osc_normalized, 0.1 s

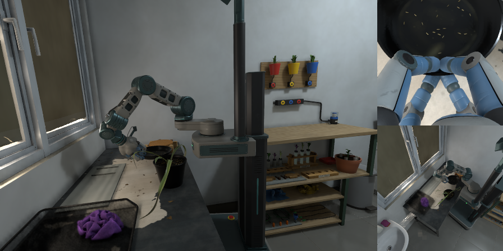R 466 50 77, -41 -57 -71, -29 82 -49, 6, tips 0 -12 156, 11 0 157, 0 12 157, -11 0 156. Base. Camera 161 1067 424, 3 -98 -18, -100 -2 -5

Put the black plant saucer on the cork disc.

[0.039, -0.118, 0.076, 0.000, 0.000, 0.000, 1.00, 0.000, 0.000, 0.000, 0.000, 0.000, 0.000, 0.000, 0.000, 0.000, 0.000, 0.000, 0.000, 0.000, 0.000, 0.000]
